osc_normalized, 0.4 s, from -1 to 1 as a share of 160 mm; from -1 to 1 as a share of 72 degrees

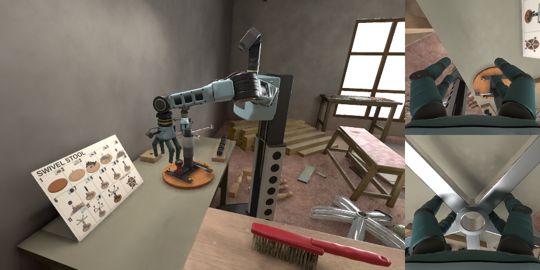R 415 -448 131, 2 -1 -100, 6 -100 1, 101, tips 16 -58 133, 19 59 133, -19 35 131, -19 -35 131. L 534 339 304, 0 0 -100, 67 -74 0, 75, tips 19 46 131, 19 -45 131, -19 -46 132, -19 45 131. Base. Camera 500 1115 670, -14 -93 -34, -99 14 2

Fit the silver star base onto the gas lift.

[0.030, 0.416, 0.340, -0.005, -0.013, -0.024, -0.54, 0.000, 0.000, 0.000, 0.000, 0.006, 0.002, -0.006, 0.000, 0.001, -0.006, 0.001, 0.000, -0.001, 0.002, 0.000, 0.000, 0.000, 0.000, -0.35, 0.000, 0.000, 0.000, 0.000, 0.000, 0.000, 0.000, 0.000, 0.000, 0.000, 0.000, 0.000, 0.000, 0.000, 0.000]
